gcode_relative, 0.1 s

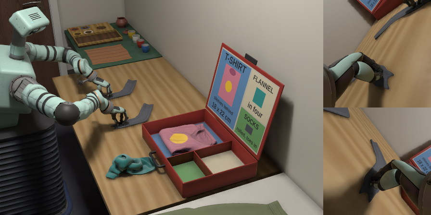R 490 -273 794, 9 2 -100, 99 12 9, 4, tips 13 31 105, 17 47 107, 3 48 105. L 499 5 793, 8 -4 -100, -89 44 -9, 0, tips 12 -35 103, 18 -44 105, 3 -44 104. Base. Camera 43 -1921 1882, 32 80 -51, 92 -38 -2

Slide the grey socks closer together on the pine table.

T1 G91 G1 X0.0 Y-0.1 Z1.5 A0.0 B0.0 C0.0 S21.0
T1 M100 (thumb) 0.0 -6.5 -0.5
T1 M100 (index) 0.0 4.9 0.5
T1 M100 (middle) 0.0 5.4 0.0
T2 G91 G1 X-0.4 Y-0.1 Z1.5 A0.0 B0.0 C0.0 S6.0
T2 M100 (thumb) 0.0 3.6 0.0
T2 M100 (index) 0.0 -3.9 0.0
T2 M100 (middle) 0.0 -3.8 0.4
